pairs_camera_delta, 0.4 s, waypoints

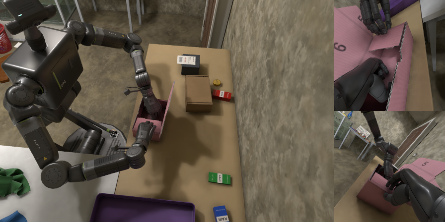R -106 98 1126, 9 8 99, 16 -98 7, 16, tips 15 31 124, 21 63 126, 4 61 124, -13 63 122, -28 65 109. L -88 32 1277, -1 59 81, -49 -71 51, 15, tips 17 -26 106, 17 -68 108, 6 -44 74, -10 -40 66, -21 -39 60. Base. Camera 1053, 1 -59 -81

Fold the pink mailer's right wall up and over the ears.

R: position x=+0 y=+4 z=+10 rotation rx=-15.0 ry=-2.2 rz=+1.4 grip=+1 thumb thumb_x=+0 thumb_y=+0 thumb_z=+0 index index_x=+0 index_y=-1 index_z=+0 middle middle_x=+0 middle_y=+2 middle_z=+2 ring ring_x=+0 ring_y=+0 ring_z=+0 little little_x=+1 little_y=+0 little_z=+0 | L: position x=-1 y=+5 z=+8 rotation rx=+1.1 ry=-0.5 rz=+0.4 grip=+6 thumb thumb_x=+0 thumb_y=+0 thumb_z=+0 index index_x=-2 index_y=-12 index_z=+6 middle middle_x=+0 middle_y=+0 middle_z=+0 ring ring_x=+0 ring_y=-1 ring_z=+0 little little_x=+0 little_y=+0 little_z=+0 | base forward=+0 left=+0 turn_left=+0.0
